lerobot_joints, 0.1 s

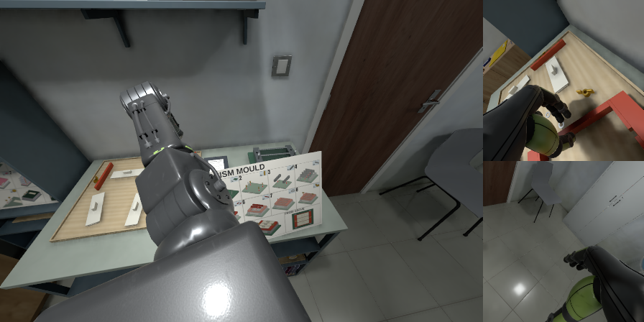R joints 128 92 -83 125 -85 97 -147, 329 -378 1211, 0 0 -100, 100 1 0, 96, tips 15 -12 123, 21 106 124, 4 106 125, -13 107 122, -28 104 102. L joints 38 104 -115 63 107 -50 123, -72 774 851, 0 0 -100, 97 -26 0, 22, tips 15 -28 124, 23 -65 126, 7 -65 125, -10 -40 66, -21 -39 60. Torso joints 459. Base. Head 66 43. Camera 53 77 1433, 30 67 -68, 91 -41 0
{"right_j1.pos": 128.4, "right_j2.pos": 92.4, "right_j3.pos": -82.9, "right_j4.pos": 125.1, "right_j5.pos": -85.0, "right_j6.pos": 96.6, "right_j7.pos": -147.2, "right_grip.pos": 100, "right_thumb_x.pos": 15.0, "right_thumb_y.pos": -12.1, "right_thumb_z.pos": 123.1, "right_index_x.pos": 21.1, "right_index_y.pos": 105.7, "right_index_z.pos": 124.2, "right_middle_x.pos": 4.0, "right_middle_y.pos": 106.3, "right_middle_z.pos": 125.3, "right_ring_x.pos": -12.5, "right_ring_y.pos": 106.7, "right_ring_z.pos": 121.6, "right_little_x.pos": -28.1, "right_little_y.pos": 104.4, "right_little_z.pos": 102.2, "left_j1.pos": 37.6, "left_j2.pos": 104.1, "left_j3.pos": -115.0, "left_j4.pos": 63.4, "left_j5.pos": 107.2, "left_j6.pos": -50.0, "left_j7.pos": 123.3, "left_grip.pos": 23, "left_thumb_x.pos": 14.8, "left_thumb_y.pos": -28.0, "left_thumb_z.pos": 124.2, "left_index_x.pos": 23.4, "left_index_y.pos": -65.3, "left_index_z.pos": 125.6, "left_middle_x.pos": 6.6, "left_middle_y.pos": -65.2, "left_middle_z.pos": 125.0, "left_ring_x.pos": -9.7, "left_ring_y.pos": -40.2, "left_ring_z.pos": 66.0, "left_little_x.pos": -21.0, "left_little_y.pos": -38.8, "left_little_z.pos": 59.9, "t1.pos": 458.5, "forward.pos": 0.0, "left.pos": 0.0, "turn_left.pos": 0.0, "pan.pos": 65.9, "tilt.pos": 43.1}

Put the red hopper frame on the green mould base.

{"right_j1.pos": 128.4, "right_j2.pos": 92.4, "right_j3.pos": -82.9, "right_j4.pos": 125.1, "right_j5.pos": -85.0, "right_j6.pos": 96.6, "right_j7.pos": -147.2, "right_grip.pos": 100, "right_thumb_x.pos": 14.9, "right_thumb_y.pos": -12.0, "right_thumb_z.pos": 123.1, "right_index_x.pos": 21.1, "right_index_y.pos": 105.6, "right_index_z.pos": 124.3, "right_middle_x.pos": 3.9, "right_middle_y.pos": 106.3, "right_middle_z.pos": 125.3, "right_ring_x.pos": -12.6, "right_ring_y.pos": 106.7, "right_ring_z.pos": 121.6, "right_little_x.pos": -28.2, "right_little_y.pos": 104.3, "right_little_z.pos": 102.2, "left_j1.pos": 38.0, "left_j2.pos": 100.8, "left_j3.pos": -118.3, "left_j4.pos": 60.9, "left_j5.pos": 110.0, "left_j6.pos": -47.9, "left_j7.pos": 122.9, "left_grip.pos": 23, "left_thumb_x.pos": 14.9, "left_thumb_y.pos": -28.1, "left_thumb_z.pos": 124.2, "left_index_x.pos": 23.5, "left_index_y.pos": -65.2, "left_index_z.pos": 125.6, "left_middle_x.pos": 6.6, "left_middle_y.pos": -64.9, "left_middle_z.pos": 125.1, "left_ring_x.pos": -9.8, "left_ring_y.pos": -40.4, "left_ring_z.pos": 65.2, "left_little_x.pos": -20.8, "left_little_y.pos": -38.7, "left_little_z.pos": 60.0, "t1.pos": 458.6, "forward.pos": 0.1, "left.pos": 0.1, "turn_left.pos": 0.0, "pan.pos": 65.9, "tilt.pos": 43.1}
